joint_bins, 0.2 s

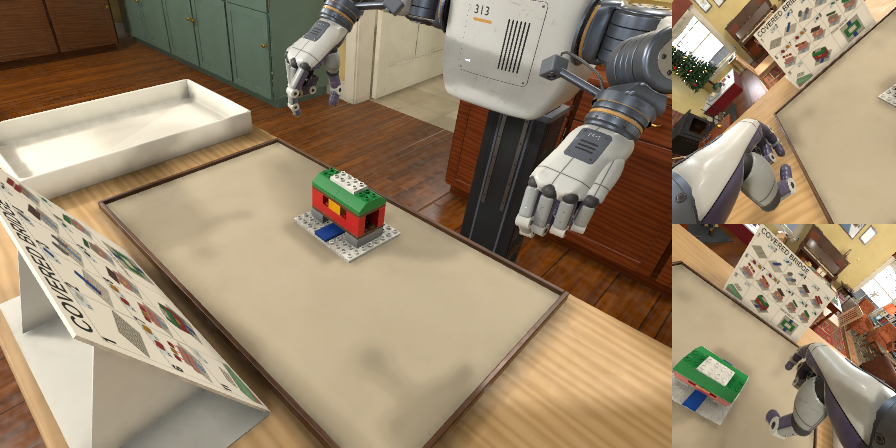R joints 104 42 -90 121 67 -87 82, 515 -121 215, 0 0 -100, 100 -6 0, 43, tips 15 7 119, 15 87 120, 7 43 74, -10 40 66, -21 39 60. L joints 94 73 -85 119 70 -69 44, 523 306 181, 0 0 -100, -100 10 0, 5, tips 18 -32 106, 18 -61 108, 6 -44 74, -10 -40 66, -21 -39 60. Torso joints 647. Base. Camera 1034 448 519, -58 -57 -59, -71 70 3

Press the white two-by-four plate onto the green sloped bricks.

128 129 128 129 128 128 127 114 128 128 128 128 128 128 128 128 128 128 128 128 128 128 128 128 128 128 128 128 128 128 13 128 128 128 128 128 128 128 128 128 128 128 128 128 128 128 128 128 128 128
